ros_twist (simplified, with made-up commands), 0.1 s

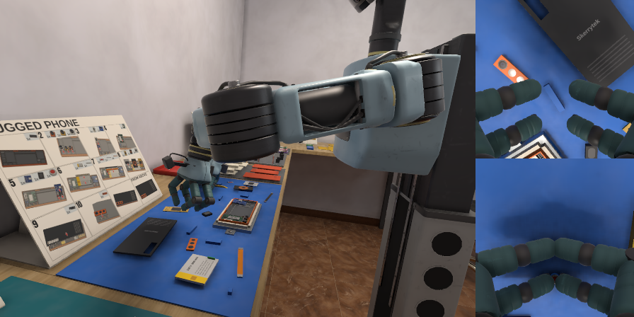R 532 -160 2, 25 1 -97, 4 -100 0, 0, tips 19 -6 108, 19 6 109, -19 8 109, -19 -8 109. L 477 146 58, 15 21 -97, 81 -59 0, 20, tips 19 18 109, 19 -18 109, -19 -19 109, -19 19 109. Base. Camera 238 708 326, 20 -96 -21, -97 -21 6

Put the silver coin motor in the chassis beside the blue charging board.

right_twist: {linear: {x: -0.001, y: -0.001, z: 0.059}, angular: {x: 0.00, y: 0.00, z: 0.00}}
right_gripper: {position: 0.000}
right_thumb: {thumb_x: 0.000, thumb_y: 0.000, thumb_z: 0.000}
right_index: {index_x: 0.000, index_y: 0.000, index_z: 0.000}
right_middle: {middle_x: 0.000, middle_y: 0.000, middle_z: 0.000}
right_ring: {ring_x: 0.000, ring_y: 0.000, ring_z: 0.000}
left_twist: {linear: {x: 0.000, y: 0.000, z: 0.000}, angular: {x: 0.00, y: 0.00, z: 0.00}}
left_gripper: {position: 0.020}
left_thumb: {thumb_x: 0.000, thumb_y: 0.000, thumb_z: 0.000}
left_index: {index_x: 0.000, index_y: 0.000, index_z: 0.000}
left_middle: {middle_x: 0.000, middle_y: 0.000, middle_z: 0.000}
left_ring: {ring_x: 0.000, ring_y: 0.000, ring_z: 0.000}
cmd_vel: {linear: {x: 0.000, y: 0.000}, angular: {z: 0.00}}
